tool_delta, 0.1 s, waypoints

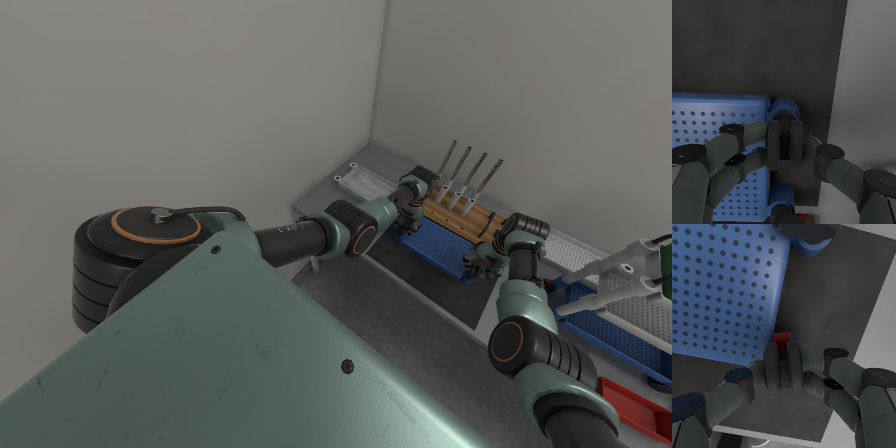R 459 691 300, 0 100 0, 91 0 -41, 23, tips 0 -20 145, 12 19 146, -12 20 147. L 248 692 470, 0 100 0, -76 0 65, 23, tips 0 21 145, 12 -19 147, -12 -19 146. Base. Head 37 55. Camera 768, 0 82 57, 100 0 0

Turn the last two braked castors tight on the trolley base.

R499505501500500585485t500514495i500489497m500488496 L501494500499500585486t500486495i500512496m500509497 B501500500 E499500
